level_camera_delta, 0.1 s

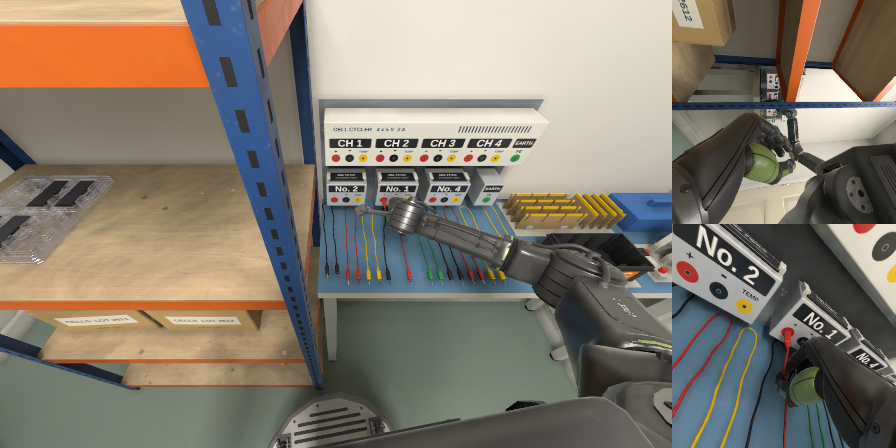R 169 579 516, 4 99 16, 21 -17 96, 0, tips 16 41 123, 18 51 124, 7 38 64, -10 40 63, -21 40 56. L -217 561 -57, 75 -66 5, -7 -15 -99, 10, tips 15 -34 125, 21 -59 126, 4 -59 126, -13 -60 122, -28 -62 109. Base. Head -9 49. Camera 608, 0 75 67, 100 0 0

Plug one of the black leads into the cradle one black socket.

R503500514498499500500t501512496i501490496m499503503r500500498l501501498 L500500501499500500499t500500500m500500500r500500500l500500500 B500500500
